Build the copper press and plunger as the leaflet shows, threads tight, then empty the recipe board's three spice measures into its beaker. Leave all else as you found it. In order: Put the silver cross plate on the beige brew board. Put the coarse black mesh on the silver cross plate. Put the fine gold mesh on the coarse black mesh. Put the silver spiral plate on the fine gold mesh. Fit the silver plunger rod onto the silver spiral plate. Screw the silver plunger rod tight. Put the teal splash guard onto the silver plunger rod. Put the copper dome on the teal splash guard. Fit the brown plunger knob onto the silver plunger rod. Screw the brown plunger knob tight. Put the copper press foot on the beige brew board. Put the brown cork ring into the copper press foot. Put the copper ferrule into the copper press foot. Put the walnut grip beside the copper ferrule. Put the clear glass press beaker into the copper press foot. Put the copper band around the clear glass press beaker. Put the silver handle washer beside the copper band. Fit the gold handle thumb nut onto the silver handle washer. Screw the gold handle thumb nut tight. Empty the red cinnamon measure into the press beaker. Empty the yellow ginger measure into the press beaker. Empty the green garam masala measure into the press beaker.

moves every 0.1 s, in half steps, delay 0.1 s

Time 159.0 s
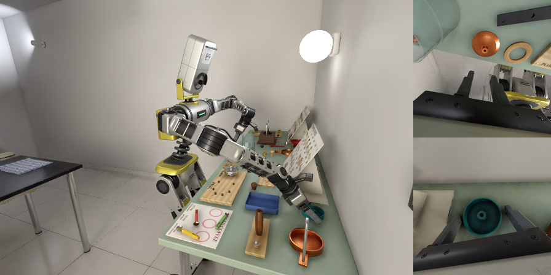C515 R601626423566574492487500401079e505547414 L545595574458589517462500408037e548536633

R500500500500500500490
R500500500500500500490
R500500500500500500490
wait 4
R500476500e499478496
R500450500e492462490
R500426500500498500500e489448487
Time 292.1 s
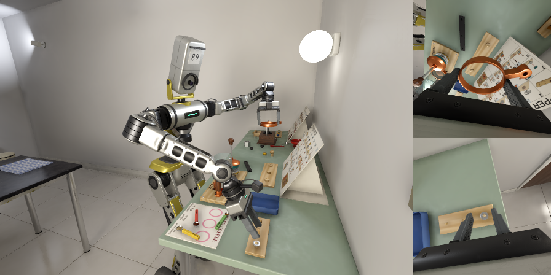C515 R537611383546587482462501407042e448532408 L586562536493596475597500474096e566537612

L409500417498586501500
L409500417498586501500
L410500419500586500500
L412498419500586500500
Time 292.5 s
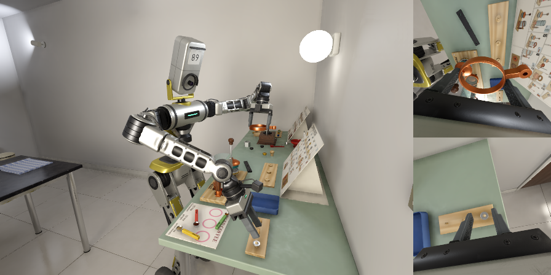C515 R537611383546587482462501407042e448533408 L566562518479596484561500421096e575537593

L413498420500586500500e525492385
L413498422499584503500e514474383
L413500422499584503500e502460381
L415500422498586501500e490456377
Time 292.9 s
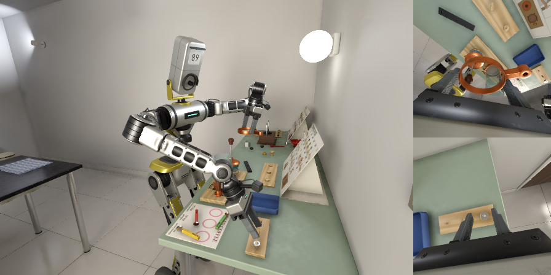C515 R537611383546587482462501407042e448532408 L548562501473596500502501400096e579533567

L417502421497586499500e477456376
L421504424498586501500e464460377
L428510432500584500500e455466387
L449534451500572500500e461478418
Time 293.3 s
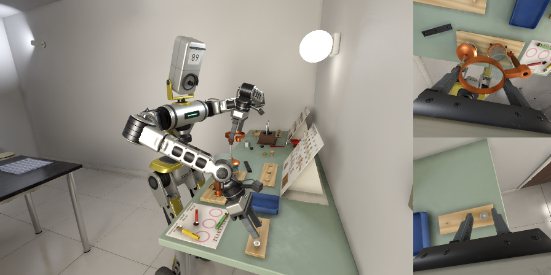C515 R537611383546587482462501407042e448532408 L531563485478596517442501419096e572524541

L472556472498558501500e476504449
L491556488498534501500e494522479
L497544497498512501500e500518494
L500526500e503512501
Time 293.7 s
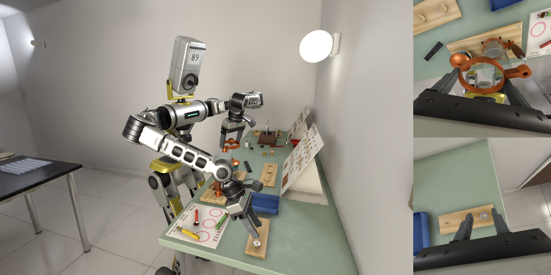C515 R537611383546587482462501407042e448533408 L527574481483596522421500438096e569526534

L500516500
L500508500500500500500
hold
hold
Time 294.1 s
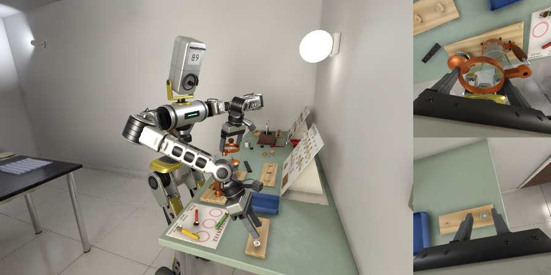C515 R537611383546587482462501407042e448533408 L527576481483596522421500438096e569527534

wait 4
L481508490
L462518481
R500500500 L457524478499502498500
L467522483
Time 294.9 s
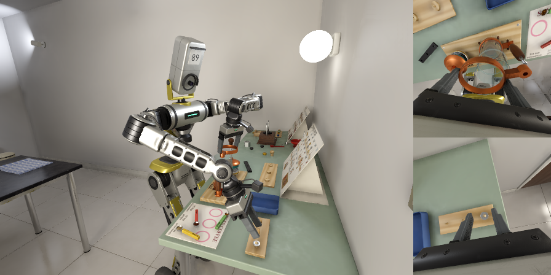C515 R537611383546587482462501407042e448533408 L522579479484596522421500438096e566529529

L482514492
hold
hold
hold
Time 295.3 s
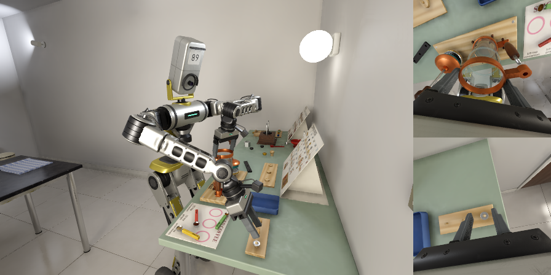C515 R537611383546587482462501407042e448533408 L519581477484596521421501439096e565530527

hold
L499502498
L499506498
L500512500
L500516500
L500520500
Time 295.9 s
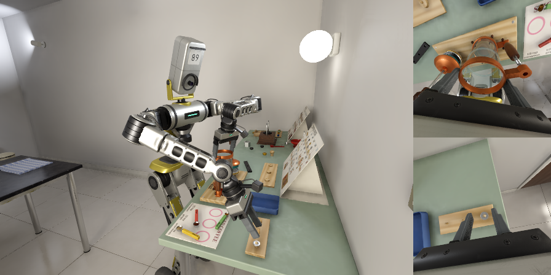C515 R537611383546587482462501407042e448533408 L519583477484596521421501439096e565531527

L498522501
L498516501
L500506500
hold
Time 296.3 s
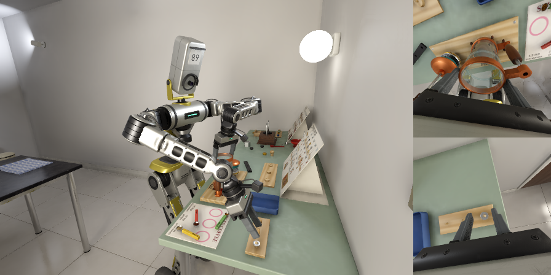C515 R537611383546587482462501407042e448533408 L518587477484596521421500439096e565533527

hold
L500518500
L500536500
L500536500
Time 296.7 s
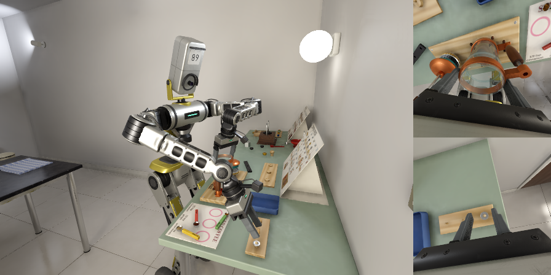C515 R537611383546587482462501407042e448533408 L518591477484596521421501439096e565535527

L500524500
L500512500
hold
hold
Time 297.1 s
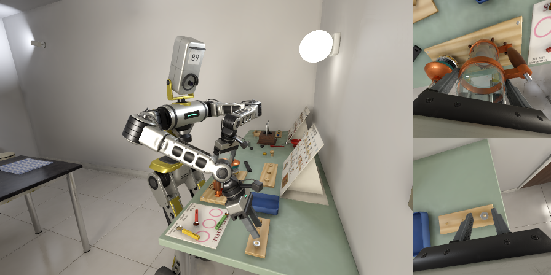C515 R537611383546587482462501407042e448533408 L518594477484596521421500439096e565536527

L500504500500500500513
hold
L500502500
hold
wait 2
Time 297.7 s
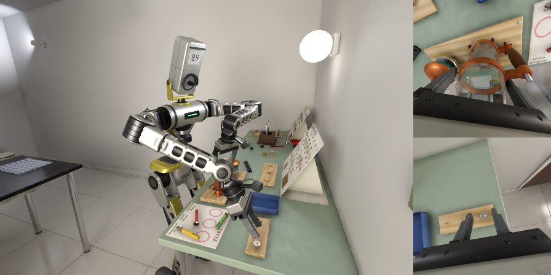C515 R537611383546587482462501407042e448533408 L518594477484596521421500439109e565537527

L500488500
L500466500
L501442502
L500422500
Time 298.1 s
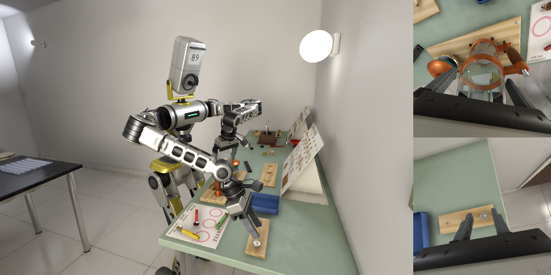C515 R537611383546587482462501407042e448533408 L518587477484596521421500439109e565533527

L500430500
L500464500
hold
hold
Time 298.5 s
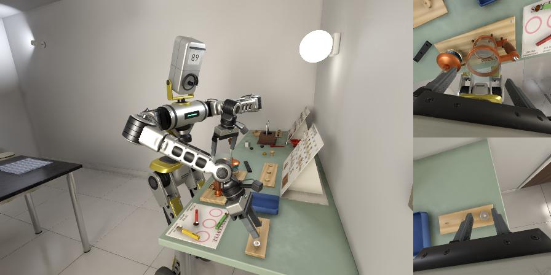C515 R537611383546587482462501407042e448533408 L519578477484596521421500439109e565529527

hold
R498518501
R498538501498502501500e502526499
R498546501e502532499
R497542499e506526500
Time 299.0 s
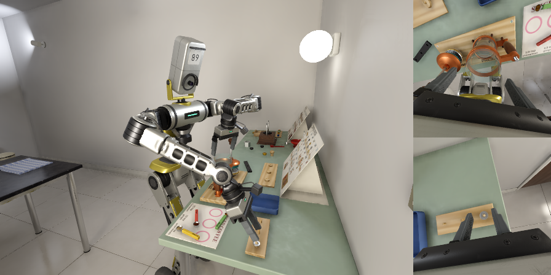C515 R536617383546587481462500408042e449537408 L519578477484596521421500439109e565529527

R500536500
R500528500
R498514501
hold
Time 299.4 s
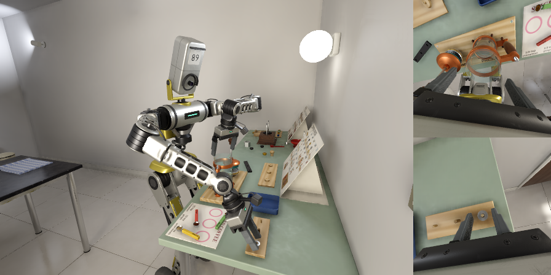C515 R536624383546587481461500408042e450540408 L519578477484596521421500439109e565529527

R500500500
hold
R500500500500500500460
R500500500500500500460
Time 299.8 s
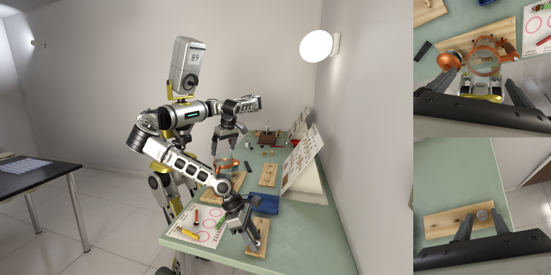C515 R536624383546587481461500408028e450540408 L519578477484596521421500439109e565529527

R500500500499500498472
hold
hold
hold
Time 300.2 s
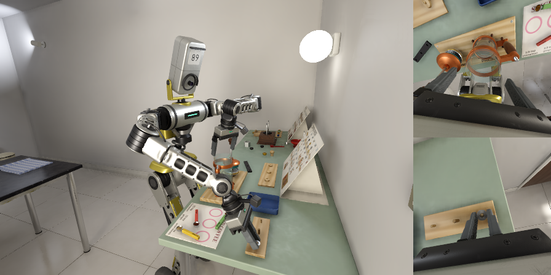C515 R536624383547586480462500408022e450540408 L519578477484596521421500439109e565529527

R500476500 L519492527e518488529
R500450500 L539484556
R500426506500496500500 L556476581
R497418519501488502500 L563472594500498500500
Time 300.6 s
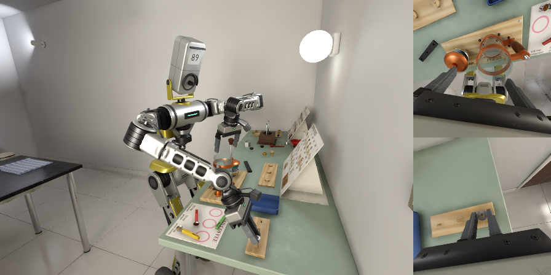C515 R536615383547586481462500407022e447536408 L526575487484596521421500439109e571527538

R487422548501468502500 L568472596500486500500
R478434580500448500500 L569474598499470498492
R471444600500436500500 L565478593499448496500e521492640
R466450610502430499500 L560484586498428494494e507494643
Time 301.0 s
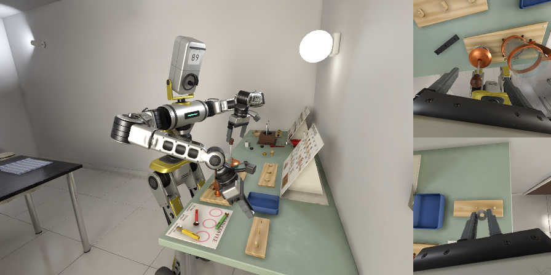C515 R532600398550586496494499400022e435531407 L540570508481597516436500423101e578526565

R466452615502426499500 L553488574498416494500e495500633
R464454615503426501500 L547492563498414494494e484504618
R463454613503426501500 L542496552500414494500e478504603
R460454612503426501500 L538498547502412493494
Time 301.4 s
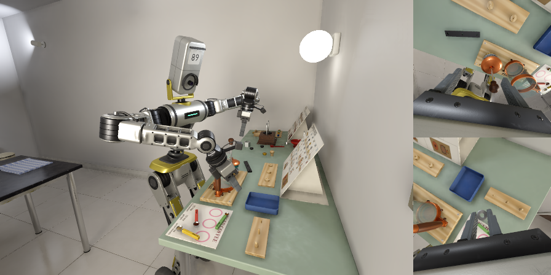C515 R524589422545586523546500411022e428530408 L550568522480598501494500400089e575526591

R460454610500426500500 L537498544502412495500
R460456610500428500500e509482501 L536498542502414495494
R462466605503432501500 L533500541504414494500
R465480591503440501500 L533500541506412493494
